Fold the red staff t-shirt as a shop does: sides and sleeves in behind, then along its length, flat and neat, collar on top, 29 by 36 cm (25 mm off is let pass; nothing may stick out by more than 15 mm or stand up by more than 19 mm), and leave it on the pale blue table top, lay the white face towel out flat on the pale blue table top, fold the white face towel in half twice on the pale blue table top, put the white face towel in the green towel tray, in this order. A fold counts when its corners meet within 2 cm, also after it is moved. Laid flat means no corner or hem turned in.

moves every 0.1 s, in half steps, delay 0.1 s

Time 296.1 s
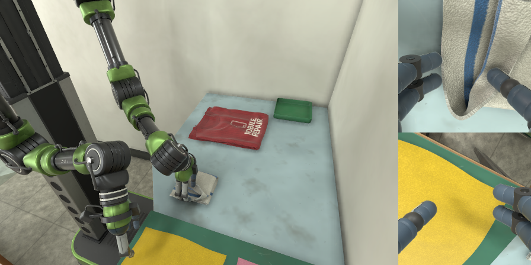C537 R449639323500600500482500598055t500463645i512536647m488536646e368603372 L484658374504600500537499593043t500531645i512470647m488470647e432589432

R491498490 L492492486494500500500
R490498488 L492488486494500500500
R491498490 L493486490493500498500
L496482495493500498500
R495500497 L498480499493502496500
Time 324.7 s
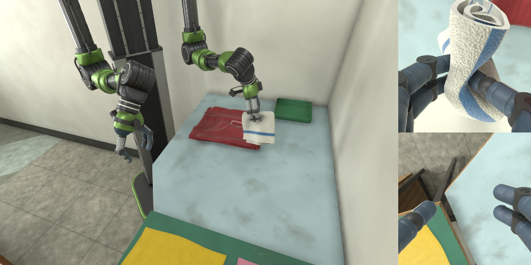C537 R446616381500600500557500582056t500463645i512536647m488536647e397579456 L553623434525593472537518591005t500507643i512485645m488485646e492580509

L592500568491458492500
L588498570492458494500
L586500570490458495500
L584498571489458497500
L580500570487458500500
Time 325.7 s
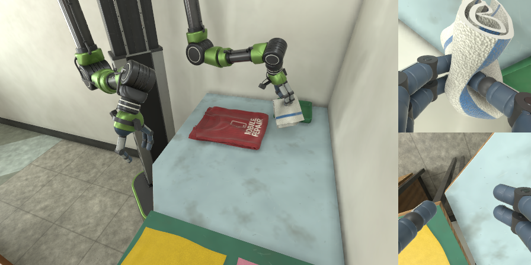C537 R446616381500600500557500582056t500463645i512536647m488536647e397579456 L590623463543588478481532593004t500507643i512486645m488485646e499579507

L565502570481460506500
L564500568481462506500
L563500569481462506500
L562500567481462506500
L562500567481462506500
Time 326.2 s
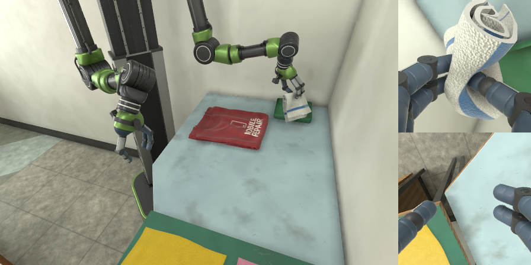C537 R446616381500600500557500582056t500463645i512536647m488536647e397579456 L604624477545586478456543579004t500507643i512486645m488485646e507578507

L562500567481462506500
L563500569481460506500
L563502569481460506500
L563500569481462506500
L560500566481462506500
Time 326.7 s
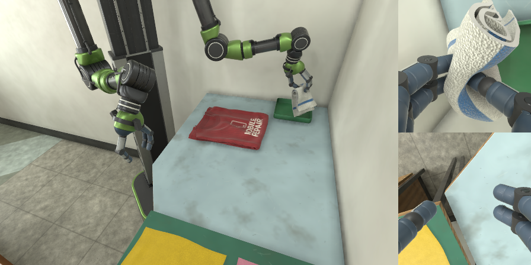C537 R446616381500600500557500582056t500463645i512536647m488536647e397579456 L618624491547586479435550557004t500507643i512486645m488485646e518575508

L553498559483466505500
L544498549485472505500
L529498535490480503500
L517498522492486502500
L508498512
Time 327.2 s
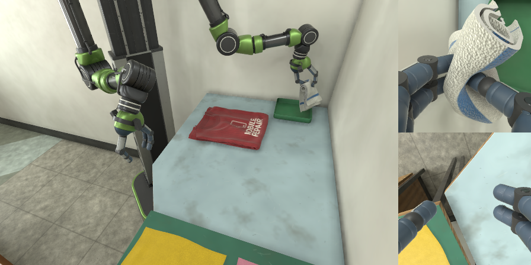C537 R446616381500600500557500582056t500463645i512536647m488536647e397579456 L629625502549585480423553535004t500507643i512486645m488485646e529571512

L502498506
hold
L498498501500498500500
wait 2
L496496501
hold
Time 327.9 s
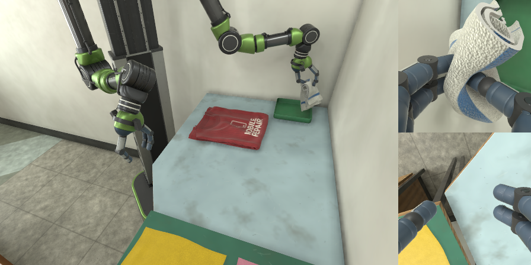C537 R446616381500600500557500582056t500463645i512536647m488536647e397579456 L631625504549585480421553532004t500507643i512486645m488485646e531570512

hold
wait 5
L500500500
L504502499499498498500
L511504495
L517508493
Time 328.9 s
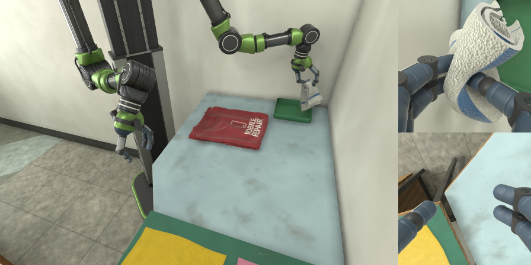C537 R446616381500600500557500582056t500463645i512536647m488536647e397579456 L631625503549585480421553532004t500507643i512486645m488485646e531570512

L522510489498498499500
L524514489497498497500
L522520489
L519526492
L510532497
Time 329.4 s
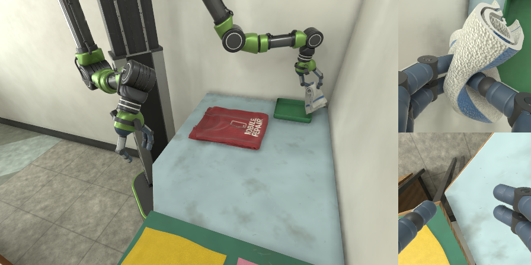C537 R446616381500600500557500582056t500463645i512536647m488536647e397579456 L636629501551584480422554531004t500506643i512486645m488485646e535568512

L502536499
L494534502
L489534503501498502500
L481532508
L480532508
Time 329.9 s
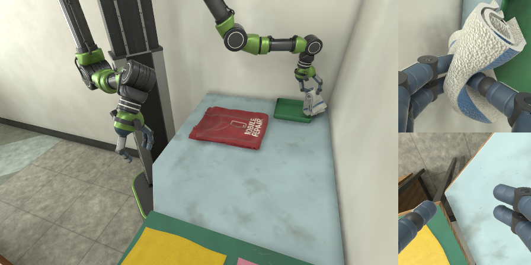C537 R446616381500600500557500582056t500463645i512536647m488536647e397579456 L637636501550584480422554530004t500506643i512486645m488485646e537567511

L476530509501500504500
L476530509
L476528509502500506500
L476528509502498506500
L475528508502498506500
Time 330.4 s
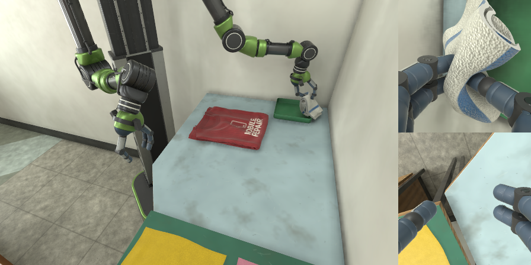C537 R446616381500600500557500582056t500463645i512536647m488536647e397579456 L632643503548586481420552531004t500507643i512486645m488485646e535568512

L473528508502498508500
L476524509502500508500
L478520509502500508500
L483514507502500506500
L487510504501498504500
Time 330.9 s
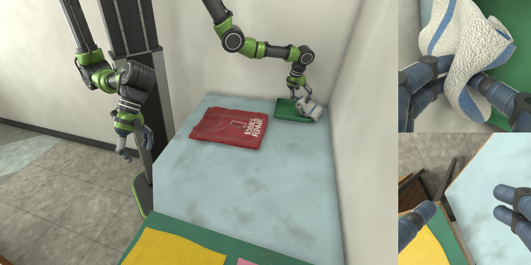C537 R446616381500600500557500582056t500463645i512536647m488536647e397579456 L628649505544588482418547532004t500507643i512486645m488485646e534568512

hold
L494500502501498502500
hold
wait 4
L496496499
hold
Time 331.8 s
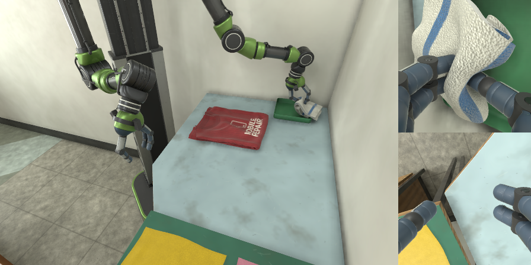C537 R446616381500600500557500582056t500463645i512536647m488536647e397579456 L627650505542589483417546532004t500507643i512486645m488485646e534568512

hold
hold
L494500502
L493502504501500502500
L487504506501500504500
L483506507502500506500
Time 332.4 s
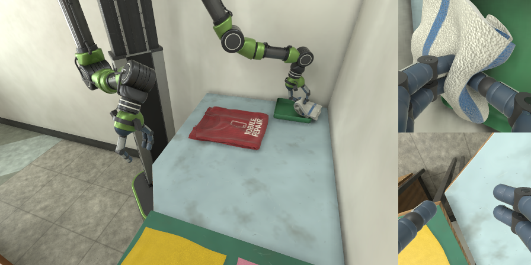C537 R446616381500600500557500582056t500463645i512536647m488536647e397579456 L626650505542589483417545532004t500507643i512486645m488485646e534568512

L478510509502500508500
L474512510503498510500
L474514510503498510500
L474516512503498510500
L474516512503500510500
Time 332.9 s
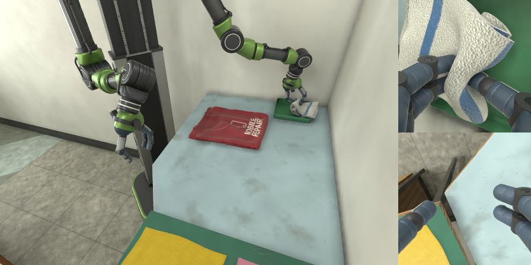C537 R446616381500600500557500582056t500463645i512536647m488536647e397579456 L622653507537592485414540533004t500507643i512486645m488485646e534569512

L472516513503500511500
L474516510505500511500
L474516510505500511500
L476518509505500509500
L476518509503498510500
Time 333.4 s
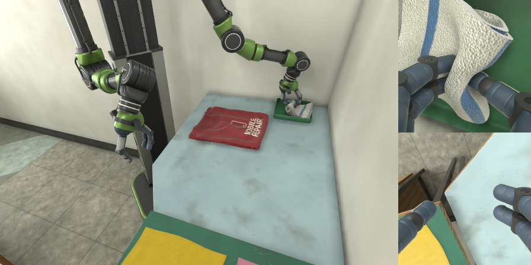C537 R446616381500600500557500582056t500463645i512536647m488536647e397579456 L616657509530595488412532535004t500507643i512486645m488486646e534568512

L478518509503498510500
L481516508502498508500
L485514507502500506500
L489510505501500504500
hold
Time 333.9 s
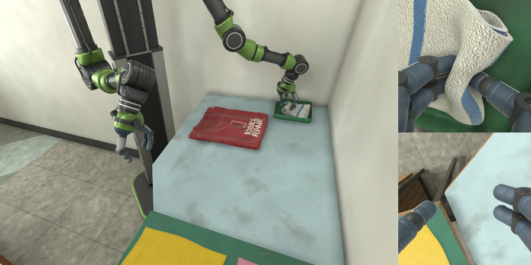C537 R446616381500600500557500582056t500463645i512536647m488536647e397579456 L613661511525596490410527535004t500507643i512486645m488486646e535568512

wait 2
Lm500526487
L496498501501500502500t500482489i500514494m500518492
Lt500504499i500498500m500500498
Lt500520502i500487502m500488501
L498496501501500502500t500522502i500485502m500486501
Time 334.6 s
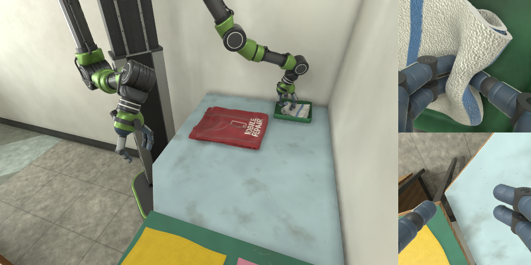C537 R446616381500600500557500582056t500463645i512536647m488536647e397579456 L612662511524597490410526535009t500511644i512485645m488485646e536567512

L498494501t500520501i500485501m500485501
L500494500501500502500t500509500i500489500m500488500
Lt500501500i500496500m500495500
L498496501501500502500i500501500m500501500
L498494501i500503500
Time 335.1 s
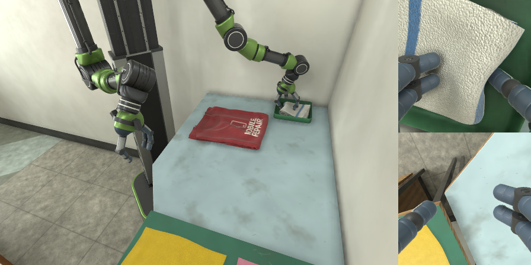C537 R446616381500600500557500582056t500463645i512536647m488536647e397579456 L612661511523597491410525535045t500531645i512469646m488468646e537567512

Lm500503500
L498494501501500502500
Lt500499500
Lt500492498i500506499m500506499
L496496501t500486497i500510498m500510498
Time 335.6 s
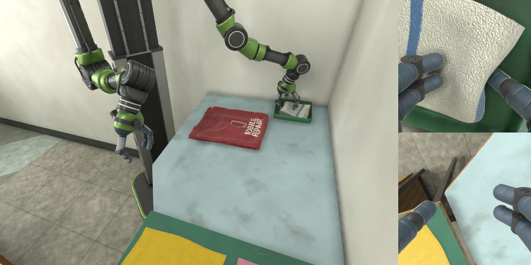C537 R446616381500600500557500582056t500463645i512536647m488536647e397579456 L613661511522597491409523535040t500529645i512471646m488472646e538566512

Lt500501500i500500501m500499500
Lt500506502i500496501m500496501
hold
hold
Li500499500
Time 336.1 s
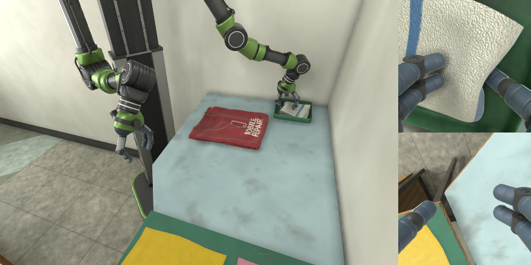C537 R446616381500600500557500582056t500463645i512536647m488536647e397579456 L612660511521597491409523535039t500529646i512472647m488472647e537566512

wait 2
L496496501501500502500
L494494502
L489490503503500503500
L485486505503500503500
L483482505501500504500
L485480505
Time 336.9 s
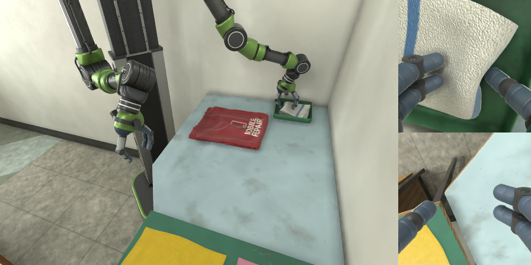C537 R446616381500600500557500582056t500463645i512536647m488536647e397579456 L611659511520598492409521536039t500529646i512472647m488472647e537567512

L489478503500500500500
L490478503499500498500
L492476502499500496500
L493476504
L494480502
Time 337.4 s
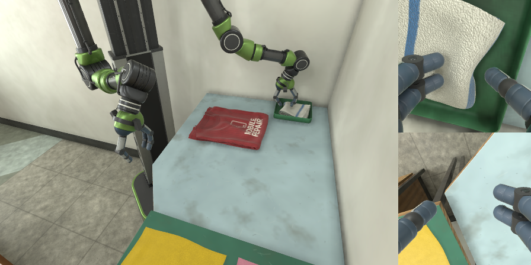C537 R446616381500600500557500582056t500463645i512536647m488536647e397579456 L609655512520598492409521536039t500529646i512472647m488472647e532569513

L497484503499500498500
L500486500497500497500
L505482496494500495500
L514472490488500493500
L523462485483500491500
